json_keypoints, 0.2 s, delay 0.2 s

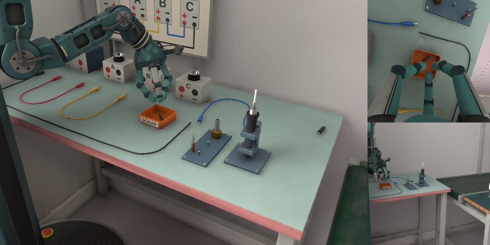R 367 89 882, 19 -28 -94, -80 -60 2, 15, tips 0 -16 152, 14 8 152, -14 8 152. Camera 329 -806 1320, 11 86 -51, 99 -12 2
{"arm": {"points": [344.7, 122.6, 995.4, 381.5, 99.7, 882.1, 353.4, 78.6, 882.7], "thumb": [0.0, -16.0, 152.3], "index": [13.7, 7.9, 152.2], "middle": [-13.7, 7.9, 152.0]}}

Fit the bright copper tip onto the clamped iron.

{"arm": {"points": [382.5, 49.7, 1042.9, 409.3, 37.7, 925.3, 378.3, 21.1, 925.1], "thumb": [0.0, -16.3, 152.2], "index": [14.0, 8.5, 152.2], "middle": [-14.3, 8.5, 151.5]}}
